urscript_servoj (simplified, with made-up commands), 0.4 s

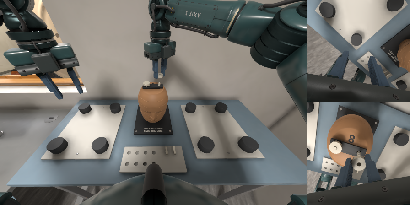R joints 116 7 -99 59 -65 98 -160, 526 -23 269, 0 0 -100, 54 -84 0, 26. L joints 122 58 -90 111 -64 108 -89, 370 253 286, 0 0 -100, 55 -83 0, 42. Torso joints 330. Base. Head 0 40. Camera 114 0 459, 76 0 -64, 0 -100 0
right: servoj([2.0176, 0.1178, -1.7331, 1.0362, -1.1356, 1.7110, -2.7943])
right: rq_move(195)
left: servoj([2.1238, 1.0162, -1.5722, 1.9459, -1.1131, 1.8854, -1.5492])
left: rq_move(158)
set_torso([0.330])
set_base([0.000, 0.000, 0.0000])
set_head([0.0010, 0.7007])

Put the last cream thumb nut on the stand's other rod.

right: servoj([1.9813, 0.1428, -1.7450, 1.1005, -1.1584, 1.6610, -2.7659])
right: rq_move(254)
left: servoj([2.1235, 1.0153, -1.5723, 1.9454, -1.1134, 1.8853, -1.5493])
set_base([0.000, 0.000, 0.0003])
